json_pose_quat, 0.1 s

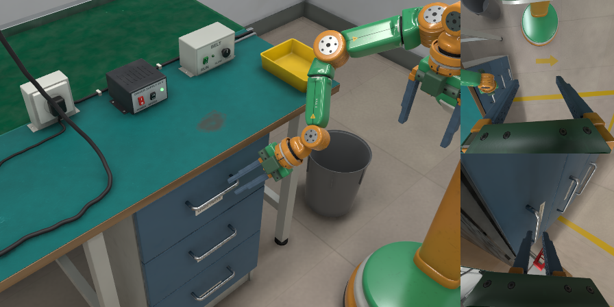R 448 -373 64, 58 -48 -65, 0 80 -60, 21. L 274 -53 352, 0 0 -100, 0 100 0, 80. Camera 1041 244 961, -50 -54 -68, -75 66 2
{"right": {"position": [0.448, -0.373, 0.064], "rotation": [0.290, -0.098, 0.904, -0.300], "gripper": 0.021}, "left": {"position": [0.274, -0.053, 0.352], "rotation": [0.001, 0.000, -1.000, -0.001], "gripper": 0.080}}

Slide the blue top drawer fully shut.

{"right": {"position": [0.433, -0.346, 0.081], "rotation": [0.290, -0.098, 0.904, -0.299]}, "left": {"rotation": [0.000, 0.000, -1.000, 0.000]}}
